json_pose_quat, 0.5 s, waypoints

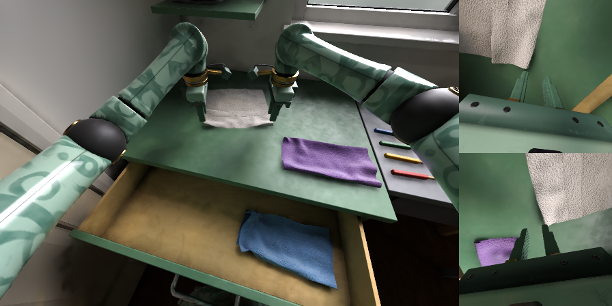R 666 -147 840, 6 1 -100, 100 0 6, 25. L 664 91 841, 6 -1 -100, -100 -2 -5, 28. Base. Head 0 52. Camera 222 0 1193, 61 0 -79, 0 -100 0
{"right": {"position": [0.666, -0.147, 0.840], "rotation": [0.018, 0.706, 0.708, 0.025], "gripper": 0.025}, "left": {"position": [0.664, 0.091, 0.841], "rotation": [0.016, -0.712, 0.701, -0.023], "gripper": 0.028}, "base": [0.000, 0.000, 0.000], "head": [0.000, 0.908]}

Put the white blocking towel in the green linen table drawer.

{"right": {"position": [0.693, -0.154, 0.799], "rotation": [0.019, 0.711, 0.702, 0.026]}, "left": {"position": [0.690, 0.084, 0.799], "rotation": [0.018, -0.717, 0.696, -0.024]}}
